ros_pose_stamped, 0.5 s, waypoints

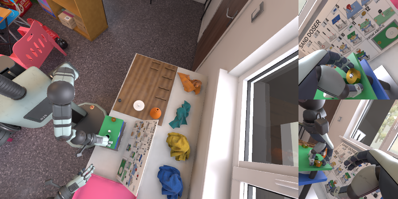R 480 -99 987, -14 64 -75, 49 71 51, 50, tips 13 8 105, 20 71 105, 5 71 105, -8 34 55. L 453 45 929, 0 0 -100, -84 -54 0, 34, tips 13 -16 104, 20 -63 105, 5 -63 105, -8 -34 55. Base. Camera 625 131 1829, -14 33 -93, 79 60 10
right_pose: {position: {x: 0.4803, y: -0.0994, z: 0.9867}, orientation: {x: -0.216, y: -0.911, z: -0.317, w: 0.154}}
right_gripper: {position: 0.0495}
right_thumb: {thumb_x: 0.0129, thumb_y: 0.0084, thumb_z: 0.1048}
right_index: {index_x: 0.0202, index_y: 0.0705, index_z: 0.1055}
right_middle: {middle_x: 0.0051, middle_y: 0.0706, middle_z: 0.1054}
right_ring: {ring_x: -0.0083, ring_y: 0.0340, ring_z: 0.0552}
left_pose: {position: {x: 0.4531, y: 0.0446, z: 0.9295}, orientation: {x: 0.876, y: -0.482, z: 0.002, w: 0.001}}
left_gripper: {position: 0.0344}
left_thumb: {thumb_x: 0.0132, thumb_y: -0.0159, thumb_z: 0.1041}
left_index: {index_x: 0.0204, index_y: -0.0627, index_z: 0.1052}
left_middle: {middle_x: 0.0050, middle_y: -0.0630, middle_z: 0.1054}
left_ring: {ring_x: -0.0083, ring_y: -0.0338, ring_z: 0.0552}
base: {forward: 0.0000, left: 0.0000, turn_left: 0.000}

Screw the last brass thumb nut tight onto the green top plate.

right_pose: {position: {x: 0.4808, y: -0.0995, z: 0.9864}, orientation: {x: -0.216, y: -0.910, z: -0.318, w: 0.154}}
right_gripper: {position: 0.0496}
right_thumb: {thumb_x: 0.0125, thumb_y: 0.0079, thumb_z: 0.1048}
right_index: {index_x: 0.0202, index_y: 0.0707, index_z: 0.1055}
right_middle: {middle_x: 0.0051, middle_y: 0.0708, middle_z: 0.1054}
right_ring: {ring_x: -0.0083, ring_y: 0.0338, ring_z: 0.0550}
left_pose: {position: {x: 0.4535, y: 0.0447, z: 0.9295}, orientation: {x: 0.876, y: -0.482, z: 0.002, w: 0.001}}
left_gripper: {position: 0.0233}
left_thumb: {thumb_x: 0.0124, thumb_y: -0.0211, thumb_z: 0.1041}
left_index: {index_x: 0.0197, index_y: -0.0555, index_z: 0.1052}
left_middle: {middle_x: 0.0050, middle_y: -0.0554, middle_z: 0.1054}
left_ring: {ring_x: -0.0082, ring_y: -0.0338, ring_z: 0.0553}
base: {forward: 0.0000, left: -0.0001, turn_left: 0.000}
